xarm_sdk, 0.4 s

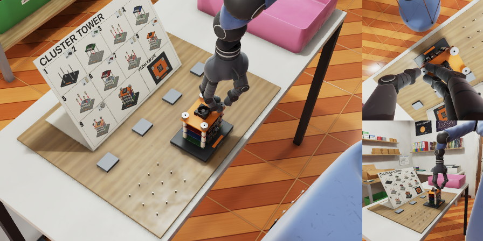R 532 -98 139, 0 -1 -100, 33 94 -1, 5, tips 0 -15 177, 15 14 179, -15 12 177. Camera -79 463 1088, 51 -35 -78, -57 -82 0
arm.set_servo_cartesian([532.1, -97.6, 139.1, -179.3, 0.2, 160.8])
arm.set_gripper_position(29)
arm.move_thumb(0.0, -14.8, 177.0)
arm.move_index(15.2, 14.3, 178.8)
arm.move_middle(-15.2, 11.5, 177.4)

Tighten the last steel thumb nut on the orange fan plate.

arm.set_servo_cartesian([531.2, -96.4, 145.3, -179.3, -0.2, 149.9])
arm.set_gripper_position(0)
arm.move_thumb(0.0, -9.9, 175.0)
arm.move_index(15.2, 11.2, 177.9)
arm.move_middle(-15.2, 10.3, 177.4)
